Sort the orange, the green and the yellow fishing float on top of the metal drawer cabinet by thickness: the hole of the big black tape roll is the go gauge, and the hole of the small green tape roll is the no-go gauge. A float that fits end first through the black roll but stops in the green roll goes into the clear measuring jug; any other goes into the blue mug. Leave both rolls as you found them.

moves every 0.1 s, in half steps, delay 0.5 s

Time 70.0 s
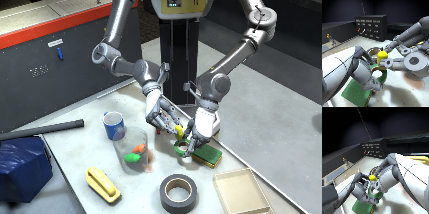C542 R501658396570559459452496413005t516535633i517565635m507548568r489546560e430655507 L510678391453588498497501600040t512489634i517414635m507452567r489454560e588616487

R394496564502516499500t497512496e433500574 Lt501486499
R394498564502516499500t498513496e437498576 Lt501486499
R399498560500514500500t497513496e443496575 Lt501485499
R411498555501512502500t497512496e452494566 L502498503t501485499
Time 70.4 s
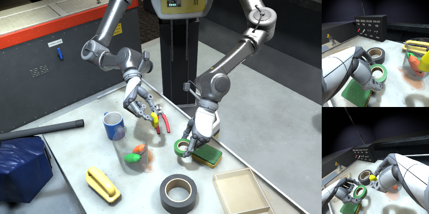C542 R481654408565559452443496418005t516535633i517565635m507548568r489546560e415657518 L510678391453588498497501600040t512489634i517414635m507452567r489454560e588616487

R433498541500510500500t497512496e466492550 Lt501486499
R456500528500508500500t497512496e478494536 Lt501486499
R475500516t497512496 Lt501486499
Rt497512496 Lt501485499
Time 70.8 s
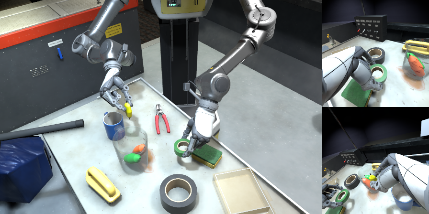C542 R455654422559558444433497426005t516535634i517565635m507548568r489546560e397657539 L509678391453588498497501600040t512489634i517414635m507452567r489454560e588616487

Rt497512496 Lt501485499
Rt497512496 Lt501486499
Rt497512496 Lt501486499
R502504503t497512496 L495502503500496500500t501486499
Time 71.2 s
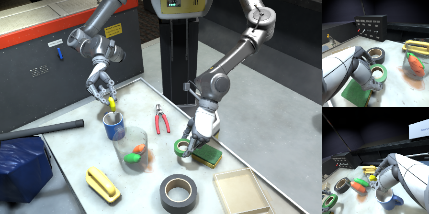C542 R445654428556559441429497430005t516535634i517565635m507548568r489546560e392656546 L509678391453588497497502600040t512489634i517414635m507452567r489454560e588616487

R500514504t497512496 L484508501500490500500t501485499
R499530503t497512496 L471522500500482500500t501485499
R499544503t497512496 L460534500500474500500t501486499
R501552502t497512496 L457544499500474500500t501486499
R501556502t497512496e520526516 L461548499499476498500t501486499
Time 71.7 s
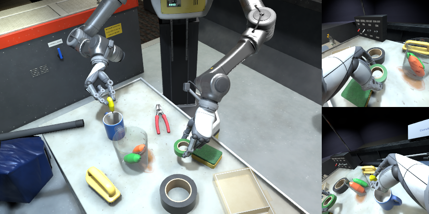C542 R444654428555559441429497430005t516535634i517565635m507548568r489546560e392656548 L509678391453588497496501600040t512489634i517414635m507452567r489454560e587616487

R502550503t499506499i501494499e518522512 L474546500497482499500t501486499
R502538503t500499500i500501500e515516509 L488536503t501486499
R502526503e510512505 L499524503t500493500i500506500
R501514502e508508502 L504512502500498500500t500501500i500499500
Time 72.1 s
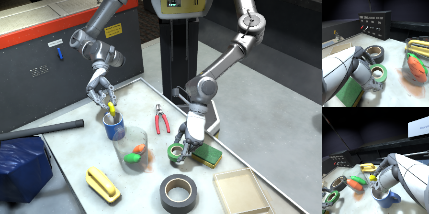C542 R444661428555559441429497430005t516535633i517565635m507548568r489546560e393659550 L502684390454588492483501599040t512489634i517414635m507452567r489454560e580621488

R501506502t500500499i500500499e506504498 L502506503
R501500502t500499500i500501500e502500496 L502498503500500500500t500501500
Rt499495500i500505500m500500501r500499501e501500494 Li500499500
Rt499493500i500508500m500498504r500498505 Lt500501500
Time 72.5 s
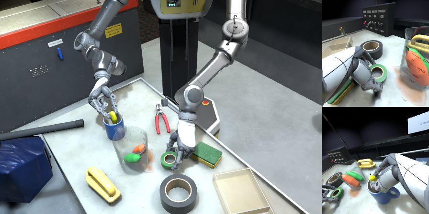C542 R444672428555559441429497430008t516533634i517567635m507548568r489546560e397664554 L498693389455588486474502596040t512490634i517414635m507452567r489454560e565629491

Rt499494500i499506500m500499508r500497507 Lt499505500i500494500m500500501r500501501
Rt499497500m500498508r500498508 Lt499508500i500489500m500501506r500502505
Rm500500507r500499506 Lm500500507r500501506
Rm500500502r500500504 Lm500500506r500501506
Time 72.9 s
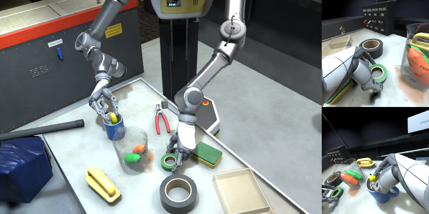C542 R443673428555559441429497430010t516532634i517569635m507548568r489546560e398664554 L498694389455588487473501596043t512491634i517412635m507452567r489454560e564629492

Rm500500502 L503498505t500500499m500500506r500501506
R502494503m500501502 L503496505t500499500m500501505
R502486506 L503486505m500501505r500501503
R500476512m500501502 L503474505
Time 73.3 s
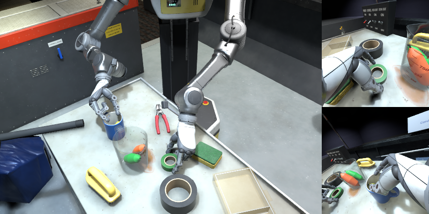C542 R444673428555559441429497430019t515526634i516575635m507546576r489543568e398664554 L498694389455589487473501596053t511497634i517404636m507452571r489455563e564629492

R497462528 L508460512e530478488
R494450549 L512450523e551474484
R490442573 L528442539e581474486
R487440587 L540438558r500500501
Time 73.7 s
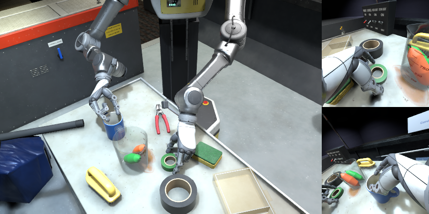C542 R444673428555559441429497430019t514526634i516576635m507547579r489543571e398664554 L498694389456589487473501596055t511499634i517401636m507453578r489456570e565629492

R488444589500500500500e459466558 L552442574
R489454576e464468552 L557448582
R492468555e474476538 L554456577
R497482535e486484523 L546464563
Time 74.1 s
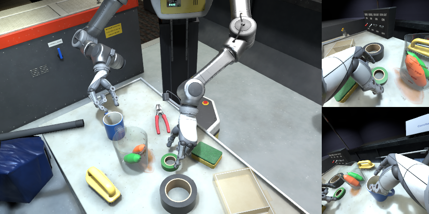C542 R442665436555559441429497430019t514526634i516576635m507547580r489543571e394661557 L499686392456589486473502596055t511498634i517401636m507453580r489457571e573625489

R498492516 L532476546
R499498506 L521484529
R501498502 L510492515
hold
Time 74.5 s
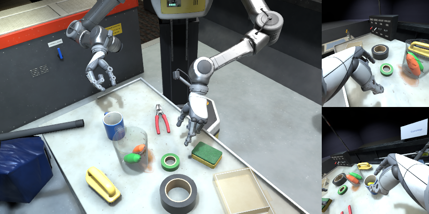C542 R439654452555559441428497430019t514526634i516576635m507547580r489543571e385655569 L510674407456588485473502596055t511498634i517401636m507453580r489457572e596621490

hold
hold
hold
hold
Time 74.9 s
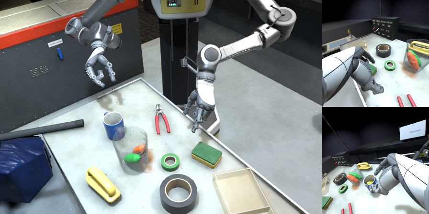C542 R439653455555559441428497430019t514526634i516576635m507547580r489543571e383653573 L516669415455588486473502596055t511498634i517401636m507453580r489457572e608619492

L503498501
hold
hold
L501498502
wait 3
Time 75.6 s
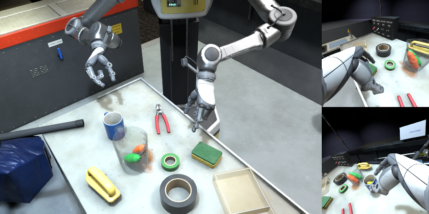C542 R439653455555559441428497430019t514526634i516576635m507547580r489543571e383653573 L516669415455589487473501596055t511498634i517401635m507453580r489457572e609619492

hold
hold
hold
hold
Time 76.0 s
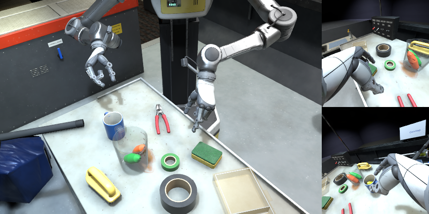C542 R439653455555559441428497430019t514526634i516576635m507547580r489543571e383653573 L516669415455589487473501596055t511498634i517401635m507453580r489457572e609619492

hold
hold
hold
hold
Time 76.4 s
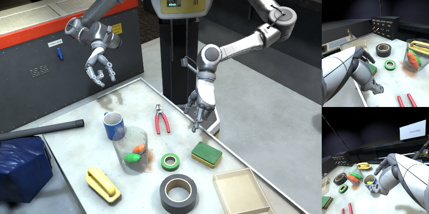C542 R439653455555559441428497430019t514526634i516576635m507547580r489543571e383653573 L516669415455589487473501596055t511498634i517401636m507453580r489457572e609619492

done
